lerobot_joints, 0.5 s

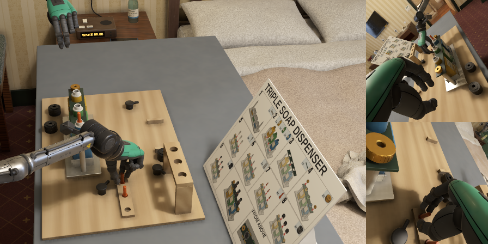R joints 116 53 -112 96 106 -42 -14, 587 -160 38, 0 0 -100, 64 77 0, 18, tips 15 30 124, 23 64 125, 7 64 125, -10 40 66, -21 39 60. L joints 122 83 -95 101 140 -73 -64, 472 281 202, 13 -27 -96, -16 94 -28, 20, tips 15 -29 125, 24 -64 125, 6 -64 126, -10 -40 66, -21 -39 59. Torso joints 171. Base. Camera 483 -1174 902, 20 80 -56, 98 -22 4
{"right_j1.pos": 116.4, "right_j2.pos": 52.8, "right_j3.pos": -112.3, "right_j4.pos": 95.9, "right_j5.pos": 105.7, "right_j6.pos": -41.7, "right_j7.pos": -13.9, "right_grip.pos": 19, "right_thumb_x.pos": 15.3, "right_thumb_y.pos": 30.4, "right_thumb_z.pos": 124.3, "right_index_x.pos": 23.4, "right_index_y.pos": 63.6, "right_index_z.pos": 125.2, "right_middle_x.pos": 6.6, "right_middle_y.pos": 63.9, "right_middle_z.pos": 124.8, "right_ring_x.pos": -9.7, "right_ring_y.pos": 40.4, "right_ring_z.pos": 66.4, "right_little_x.pos": -21.4, "right_little_y.pos": 39.2, "right_little_z.pos": 59.8, "left_j1.pos": 121.9, "left_j2.pos": 83.2, "left_j3.pos": -94.7, "left_j4.pos": 101.2, "left_j5.pos": 140.0, "left_j6.pos": -73.5, "left_j7.pos": -63.8, "left_grip.pos": 21, "left_thumb_x.pos": 15.1, "left_thumb_y.pos": -29.1, "left_thumb_z.pos": 124.6, "left_index_x.pos": 24.1, "left_index_y.pos": -64.4, "left_index_z.pos": 125.3, "left_middle_x.pos": 6.2, "left_middle_y.pos": -64.4, "left_middle_z.pos": 125.8, "left_ring_x.pos": -10.0, "left_ring_y.pos": -40.0, "left_ring_z.pos": 66.0, "left_little_x.pos": -21.1, "left_little_y.pos": -39.3, "left_little_z.pos": 59.2, "t1.pos": 171.0, "forward.pos": 0.0, "left.pos": 0.0, "turn_left.pos": 0.0}

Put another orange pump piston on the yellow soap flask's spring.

{"right_j1.pos": 116.4, "right_j2.pos": 52.9, "right_j3.pos": -112.3, "right_j4.pos": 96.0, "right_j5.pos": 105.6, "right_j6.pos": -41.6, "right_j7.pos": -13.8, "right_grip.pos": 6, "right_thumb_x.pos": 15.4, "right_thumb_y.pos": 37.2, "right_thumb_z.pos": 124.3, "right_index_x.pos": 23.5, "right_index_y.pos": 55.9, "right_index_z.pos": 125.3, "right_middle_x.pos": 6.6, "right_middle_y.pos": 57.3, "right_middle_z.pos": 124.8, "right_ring_x.pos": -9.7, "right_ring_y.pos": 40.4, "right_ring_z.pos": 66.5, "right_little_x.pos": -21.3, "right_little_y.pos": 39.2, "right_little_z.pos": 60.0, "left_j1.pos": 121.9, "left_j2.pos": 83.2, "left_j3.pos": -94.7, "left_j4.pos": 101.2, "left_j5.pos": 140.0, "left_j6.pos": -73.4, "left_j7.pos": -63.8, "left_grip.pos": 21, "left_thumb_x.pos": 15.1, "left_thumb_y.pos": -28.9, "left_thumb_z.pos": 124.6, "left_index_x.pos": 24.1, "left_index_y.pos": -64.5, "left_index_z.pos": 125.3, "left_middle_x.pos": 6.2, "left_middle_y.pos": -64.3, "left_middle_z.pos": 125.8, "left_ring_x.pos": -10.0, "left_ring_y.pos": -40.0, "left_ring_z.pos": 66.2, "left_little_x.pos": -21.6, "left_little_y.pos": -39.3, "left_little_z.pos": 58.7, "t1.pos": 171.0, "forward.pos": -0.1, "left.pos": -0.2, "turn_left.pos": 0.0}
